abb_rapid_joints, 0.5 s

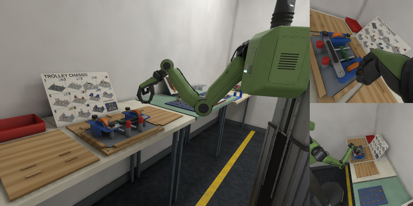R joints 29 0 111 -104 -2, 568 -153 151, -1 -2 -100, 100 3 -1, 19, tips 15 29 124, 24 62 125, 7 63 125, -10 43 56. Torso joints 737. Base. Camera 400 730 383, 13 -96 -26, -99 -15 6
MoveAbsJ [29.1,-0.4,111.1,-103.7,-2.2], vmax, fine, tool0;
g_MoveTo 18.9;
Set_thumb [15.0,28.8,123.8];
Set_index [23.8,61.9,125.4];
Set_middle [6.6,63.5,125.0];
Set_ring [-10.0,42.6,55.8];
Set_torso [737.2];
Set_base [0.0,0.0,0.0];

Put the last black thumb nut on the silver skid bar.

MoveAbsJ [23.5,-6.5,109.6,-96.1,-9.6], vmax, fine, tool0;
g_MoveTo 4.2;
Set_thumb [17.0,44.6,119.4];
Set_index [22.9,53.1,122.3];
Set_middle [6.1,55.9,122.1];
Set_ring [-10.0,42.6,55.7];
